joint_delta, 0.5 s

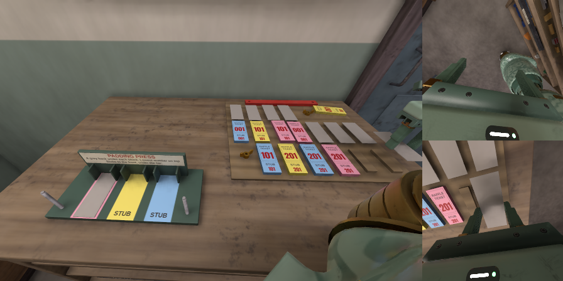R joints 108 132 -77 99 139 -133 54, 142 -668 84, -1 0 -100, -62 -79 1, 49. L joints -29 76 61 139 148 -138 91, 320 403 58, 0 0 -100, 0 -100 0, 110. Torso joints 195. Base. Head -37 41. Camera 199 -50 384, 60 -45 -66, -60 -80 0

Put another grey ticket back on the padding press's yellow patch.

R342432645586602526674496 L500500499500499501499500 B500500500
